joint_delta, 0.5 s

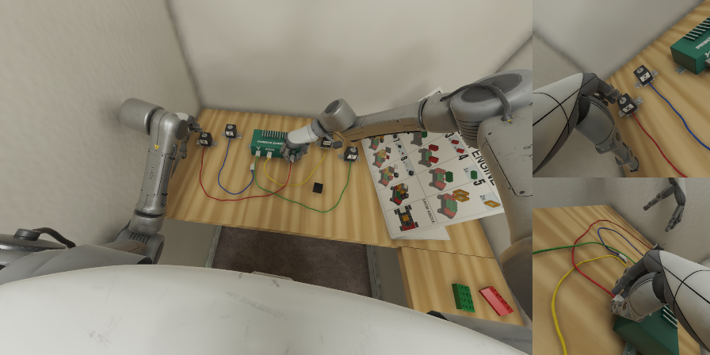R joints 80 33 -119 71 -8 35 73, 609 -8 40, -2 8 -100, -19 98 8, 10, tips 16 37 135, 26 63 136, 7 64 136, -11 47 60. L joints 11 18 2 123 16 -96 11, 558 352 122, 0 0 -100, -100 0 0, 104, tips 9 10 133, 25 -112 135, 6 -113 135, -11 -113 131. Torso joints 840. Camera 123 12 664, 52 9 -85, 17 -99 0

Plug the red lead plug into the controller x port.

R500478495441496582459490t502520494i498491497m499490496r500500500 L501500500498500500500500
